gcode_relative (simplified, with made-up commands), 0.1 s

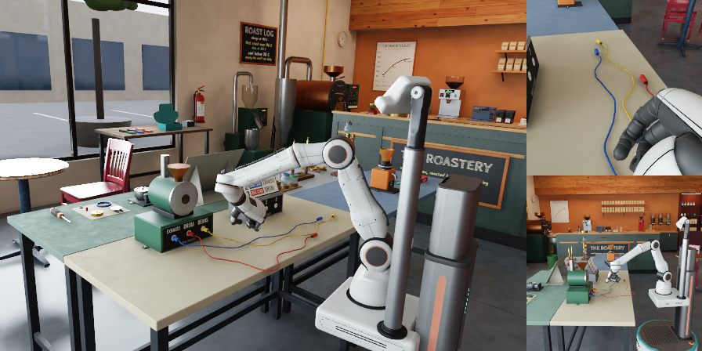R 619 -11 84, 46 -26 -85, -61 -79 -9, 15, tips 24 41 154, 24 93 157, 9 62 105, -14 57 94, -30 56 84. Base. Camera -329 1309 691, 53 -81 -24, -83 -56 4

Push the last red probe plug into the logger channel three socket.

G91 G1 X-16.3 Y-18.5 Z-1.6 A0.1 B0.0 C-3.9 S14.9
